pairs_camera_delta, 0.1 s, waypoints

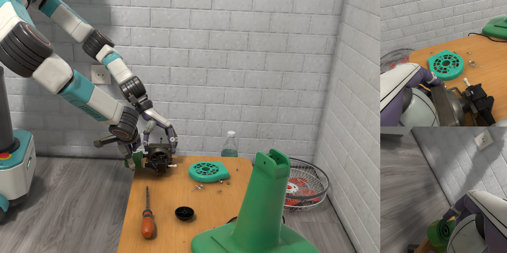R -193 111 1280, 19 85 50, -31 -43 85, 33, tips 15 11 122, 15 85 123, 7 33 78, -8 29 70, -17 30 62. L -103 73 1322, -8 99 -7, -99 -8 -9, 73, tips 11 -8 123, 21 -96 121, 5 -95 124, -12 -95 120, -28 -91 104. Camera 951, 4 -91 -41

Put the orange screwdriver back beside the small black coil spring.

R: position x=+1 y=-16 z=-7 rotation rx=+0.5 ry=-0.1 rz=+0.0 grip=+10 thumb thumb_x=+0 thumb_y=-6 thumb_z=+0 index index_x=+0 index_y=+5 index_z=-1 middle middle_x=+0 middle_y=+3 middle_z=+7 ring ring_x=+0 ring_y=+2 ring_z=+6 little little_x=-1 little_y=+2 little_z=+8 | L: position x=+0 y=-3 z=-2 rotation rx=-0.2 ry=+0.8 rz=-0.2 grip=-14 thumb thumb_x=+3 thumb_y=-46 thumb_z=-16 index index_x=+0 index_y=+24 index_z=+2 middle middle_x=+1 middle_y=+19 middle_z=-1 ring ring_x=-1 ring_y=+7 ring_z=+1 little little_x=+0 little_y=+0 little_z=+0
